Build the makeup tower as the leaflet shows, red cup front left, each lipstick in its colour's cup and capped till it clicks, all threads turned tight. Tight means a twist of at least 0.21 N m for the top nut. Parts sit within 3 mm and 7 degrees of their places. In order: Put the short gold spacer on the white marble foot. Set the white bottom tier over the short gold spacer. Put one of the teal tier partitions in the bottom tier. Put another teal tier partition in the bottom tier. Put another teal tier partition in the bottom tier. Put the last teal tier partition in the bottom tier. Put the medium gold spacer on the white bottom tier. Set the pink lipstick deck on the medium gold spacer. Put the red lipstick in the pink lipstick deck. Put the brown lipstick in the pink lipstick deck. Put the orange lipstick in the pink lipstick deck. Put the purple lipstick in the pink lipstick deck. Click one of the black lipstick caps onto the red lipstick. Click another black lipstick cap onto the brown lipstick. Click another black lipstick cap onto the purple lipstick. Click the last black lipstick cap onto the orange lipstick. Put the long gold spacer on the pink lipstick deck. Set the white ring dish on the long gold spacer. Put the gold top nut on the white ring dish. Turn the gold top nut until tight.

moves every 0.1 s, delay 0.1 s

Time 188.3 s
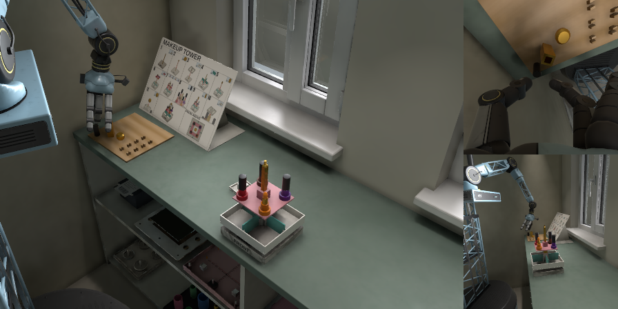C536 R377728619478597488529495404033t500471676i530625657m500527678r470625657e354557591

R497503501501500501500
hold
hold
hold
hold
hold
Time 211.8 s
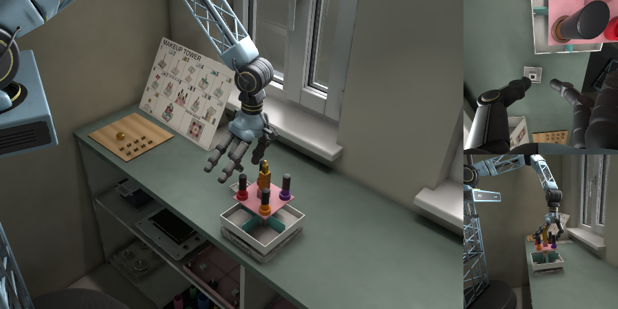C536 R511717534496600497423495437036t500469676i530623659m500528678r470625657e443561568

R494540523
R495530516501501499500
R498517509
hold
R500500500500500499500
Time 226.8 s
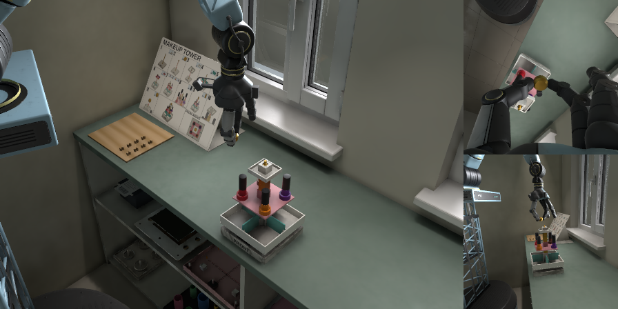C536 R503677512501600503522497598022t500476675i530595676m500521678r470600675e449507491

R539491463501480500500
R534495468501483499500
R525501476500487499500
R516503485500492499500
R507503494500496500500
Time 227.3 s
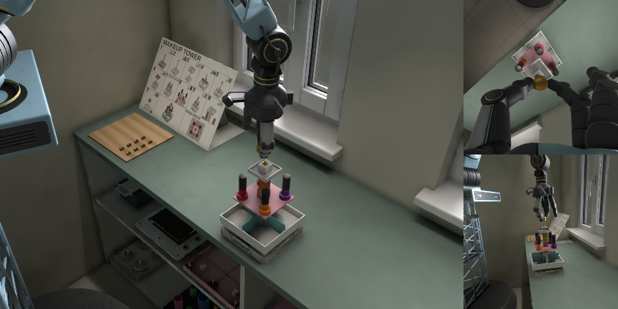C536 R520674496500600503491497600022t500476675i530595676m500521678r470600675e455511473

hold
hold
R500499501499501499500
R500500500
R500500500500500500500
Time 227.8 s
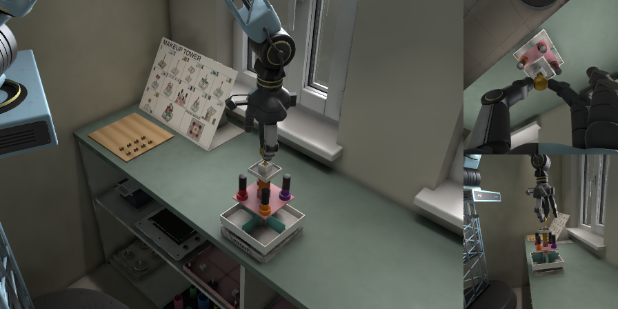C536 R522674495500600503489497599022t500476675i530595676m500521678r470600675e456512471

hold
hold
R501505500500500502500
R502510500500500503500
R502513500
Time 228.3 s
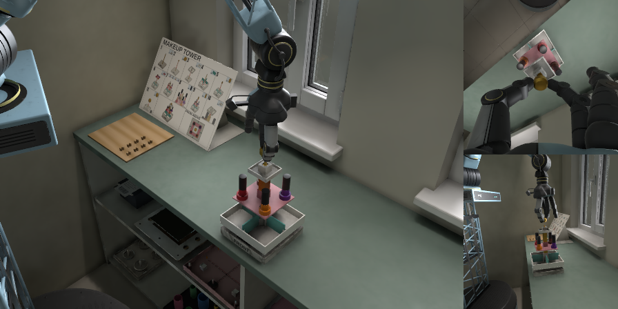C536 R522676495498600503489497599022t500476675i530595676m500521678r470600675e457513471

R500511500500500501500
R500508500
R500508500
hold
hold
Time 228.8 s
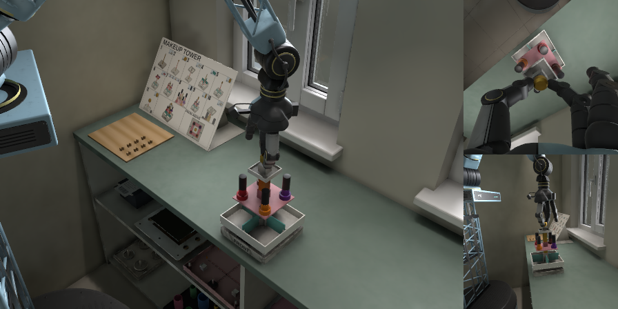C536 R522681495497600503489497599022t500476675i530595676m500521678r470600675e461517471

hold
hold
R500500500500512500500i500499500m500480492
R500500500500526500500t500512496m500481493
R500500500500541500500
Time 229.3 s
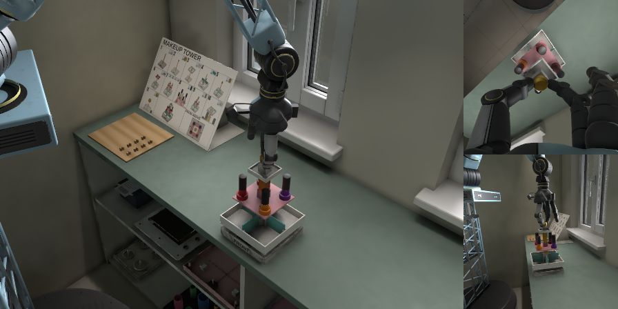C536 R522681495497600504501496600022t500476675i530595676m500521678r470600675e461517472

R500500500500551500500m500482493
R500501500500556500500
R500501500499557500500t500511496m500483494
R501500501499557500500
R501500501500557500500
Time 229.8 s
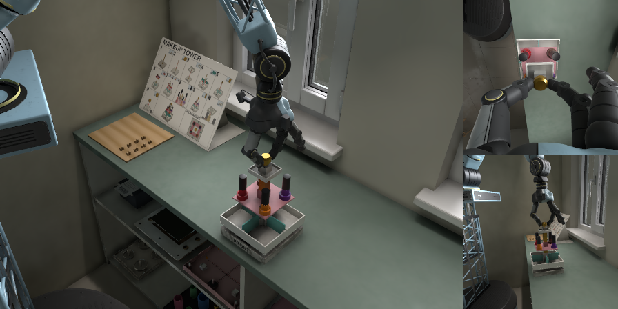C536 R522681495502600505582496557022t500475676i530594676m500521677r470600675e459515483

R501500500500556500500
R501500500500554500500
R501501501499553500500e494505540
R501501501499553500500
R501500501499552500500
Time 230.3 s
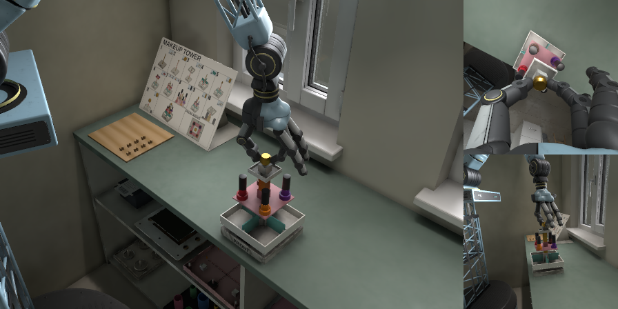C536 R522681495505600502592496461022t500474676i530594676m500520677r470600675e456516501

R502500501500550500500
R502501501500549500500
R502500501499549500500
R502500500499550500500
R502500500499549499500
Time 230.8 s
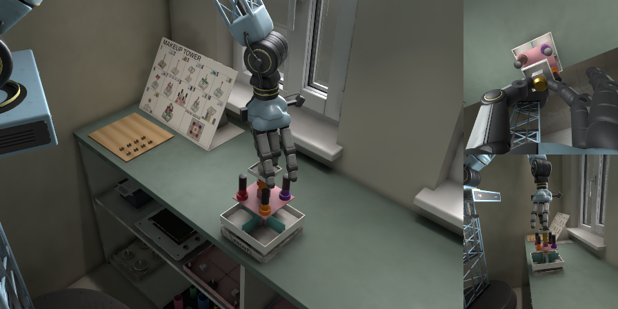C536 R522681495504600497525497403022t500475676i530594676m500520677r470600675e453520519

R502500500499548499500e494519536
R503500500500548500500
R503500500500547500500
R503500499500547500500
R502500499499547500500
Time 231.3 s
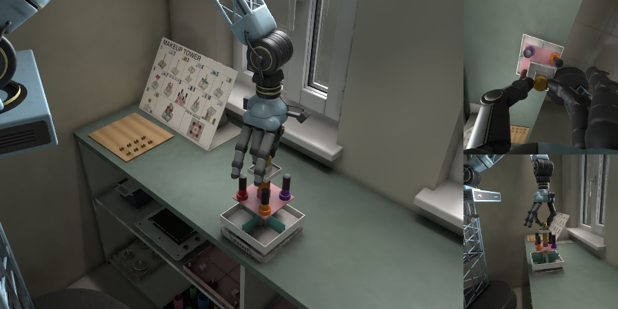C536 R522681495500600496441497420022t500475675i530594676m500521678r470600675e450529536

R502500499499548500500
R502500499500548500500e499522522
R502500498500547500500
R502500499500546500500
R501500499500541500500t500505498m500491497
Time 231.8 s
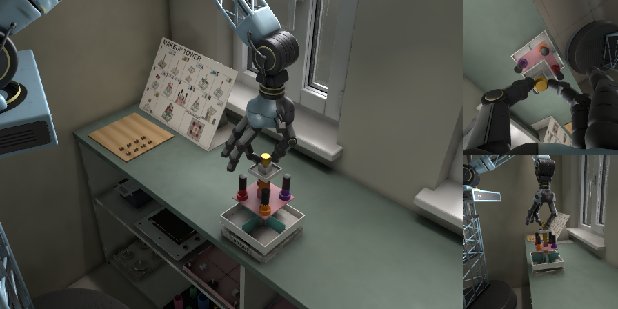C536 R522681495496600497400496494022t500476675i530594676m500522678r470600675e450540548

R501500499500534500500t500499500m500499500
R501500499500523500500m500499500
R500500499500510500500t500498500m500499500
Rm500499499
Rt500498500m500499499
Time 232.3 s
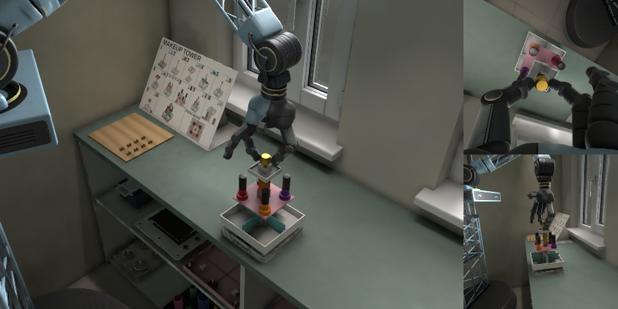C536 R522681495496600499407496537027t500475675i530594676m500525679r470600675e450545551

Rt500495500i500502499m500503499r500502499
Rt500494500i500515492m500505499r500513492
R500500499500494500500i500517491m500506499r500514491
R500500500500483500500i500517490m500503500r500514491e500498498
R500501500500471500500t500498500i500515489r500512491
R499501500500461500500i500513490r500511491
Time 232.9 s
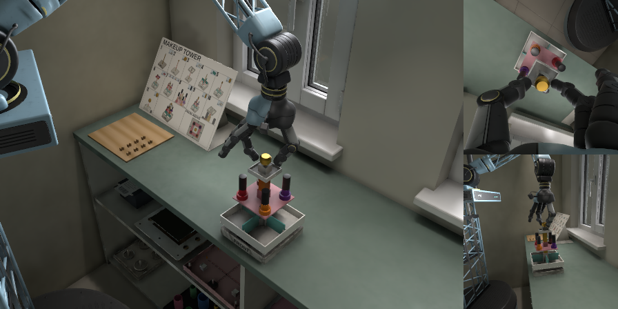C536 R522681494496600498404496527038t500469675i530610668m500531678r470612667e450544551

R499500500500455500500i500510492r500506495
R500499500500453500500m500499500r500505496
R500499500500453500500i500503497r500505496
R500500500500454500500r500504496e502483482
R500500500500454500500
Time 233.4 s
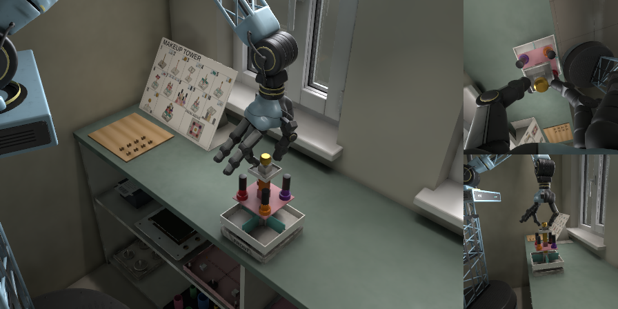C536 R522681495498600496414496450039t500468675i530623658m500530678r470622660e450535543

R500499501501453501500i500501500
R499499500501453501500i500500501
R500499499500453500500i500500501
R500500500500452500500
R499500501500452500500
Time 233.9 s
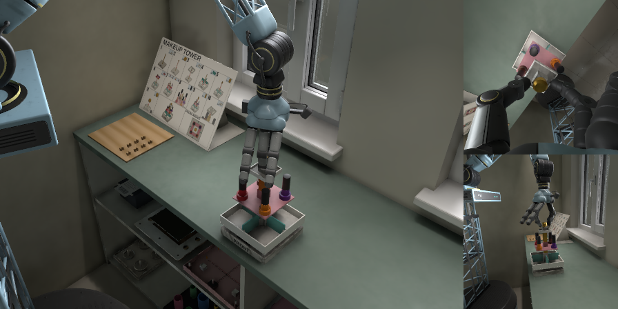C536 R522681494501600496482496402038t500468675i530625657m500530678r470625657e452526530

R500500500501451500500e504487471
R500499499501451501500i500501499
R500500500500450501500
R500500500500449500500
R499500500500448500500
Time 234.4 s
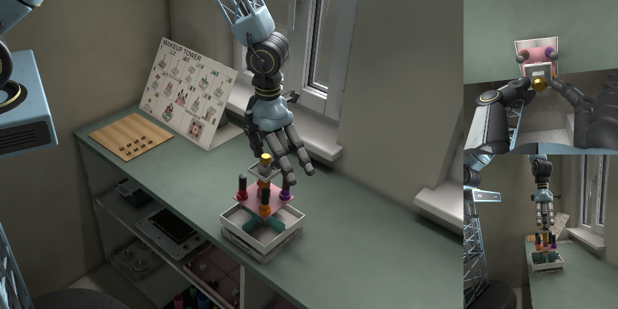C536 R522681495503600498567496426038t500468675i530624658m500530678r470625657e454519515

R499499499500447501500
R500499500500446501500
R500500500501445501500
R500500500501445500500
R500500499501444500500
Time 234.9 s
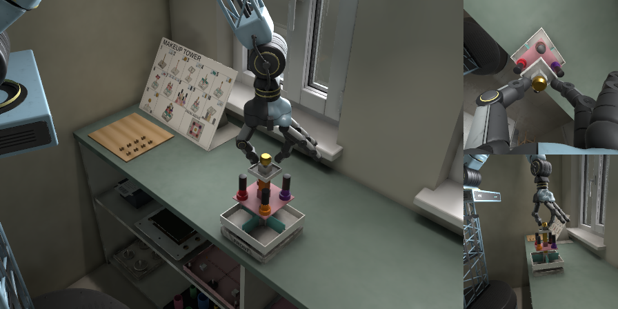C536 R522681495503600501599497515038t500468675i530623658m500530678r470625657e457516497

R500500500500443500500
R500500500500443500500
R500499500500443500500
R500499500500442500500
R500500500501442500500
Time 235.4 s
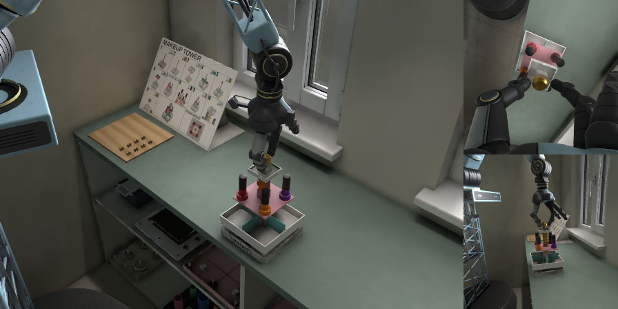C536 R522681495501600503536497593038t500468675i530623658m500530678r470625657e459516480

R500501500501443500500
R500501499501444500500
R500500500501452500500t500503500m500497500e504505479
R500499500500465500500t500504500m500496500
R500499501500479499500m500496500
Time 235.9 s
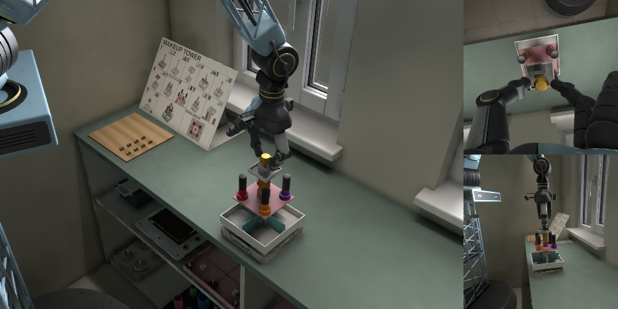C536 R522681494498600503440497580038t500468675i530623658m500530678r470625657e462519465

Rt500504500m500496500
R499500500t500504500m500496500
Rm500496500
R500500500500500501500t500504500m500501500
Rt500499500m500499500
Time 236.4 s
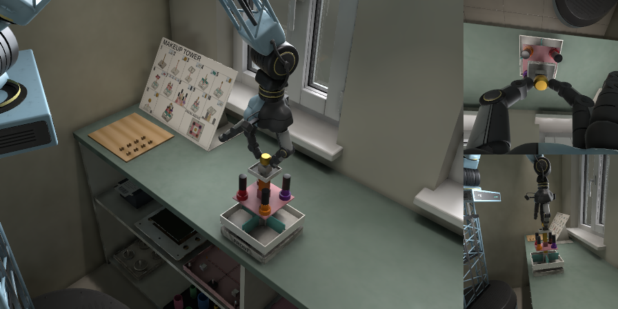C536 R522681495498600502426497567027t500474675i530623658m500524678r470625657e462519463

R500500500500500500500t500504499i500499500m500492498r500497503
Rt500507498i500495504m500484495r500493506
Rt500508497i500492507r500493506
Rt500509497i500493506r500492506
R500499499t500510497i500494504m500485495r500492506
